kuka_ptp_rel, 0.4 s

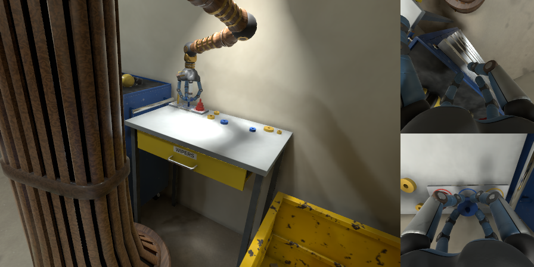R joints 29 74 -106 82 76 -72 28, 719 -100 936, 0 0 -100, 87 50 0, 44, tips 0 -21 178, 22 0 179, 0 43 178, -42 0 178. L joints 86 78 -115 141 63 -85 51, 398 339 1033, 0 0 -100, -99 14 0, 20, tips 0 14 179, 140 0 161, 0 -26 179, -45 0 179. Torso joints 510. Base. Camera -623 -560 1342, 88 24 -41, 30 -95 8

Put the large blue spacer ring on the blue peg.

R: PTP_REL {A1 -0.22, A2 -0.78, A3 -0.25, A4 -0.86, A5 -0.53, A6 0.50, A7 -0.34}
R: GRIP(29.0)
